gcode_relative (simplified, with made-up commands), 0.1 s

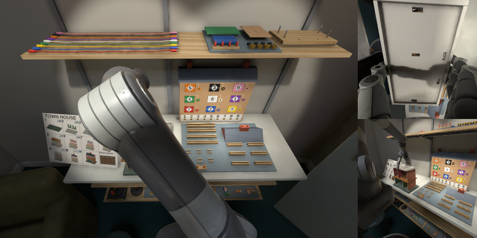R 586 126 265, -5 1 -100, 96 -29 -5, 149, tips 0 -87 177, 30 85 179, 0 85 179, -30 85 179. Base. Camera 19 133 890, 68 -21 -70, -30 -96 0

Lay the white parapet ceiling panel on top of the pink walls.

G91 G1 X0.2 Y0.2 Z-1.9 A0.0 B0.0 C0.0 S134.1
